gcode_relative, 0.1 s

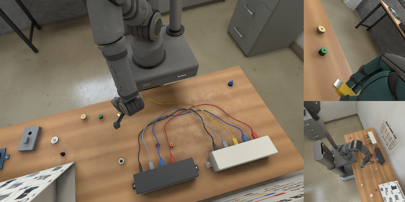R 233 -174 123, 0 0 -100, -87 -49 0, 12, tips 13 26 105, 17 50 106, 3 50 105. Base. Camera 586 -76 769, -49 5 -87, 25 97 -8

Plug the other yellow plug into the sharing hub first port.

G91 G1 X13.0 Y17.3 Z0.3 A-0.2 B0.0 C3.9 S0.0
